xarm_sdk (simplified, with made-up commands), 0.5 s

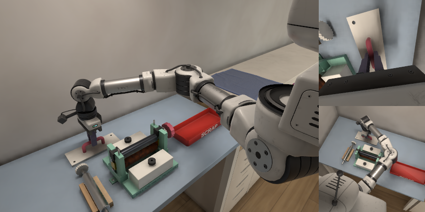R 811 159 41, 0 1 -100, 100 0 0, 13. Base. Camera 182 360 555, 65 -57 -50, -66 -75 0
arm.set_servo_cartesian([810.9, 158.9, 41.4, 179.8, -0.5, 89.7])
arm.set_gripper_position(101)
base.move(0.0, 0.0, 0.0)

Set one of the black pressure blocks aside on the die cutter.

arm.set_servo_cartesian([810.6, 158.9, 38.4, 179.9, -0.5, 90.0])
arm.set_gripper_position(279)
base.move(-0.2, 0.0, 0.0)
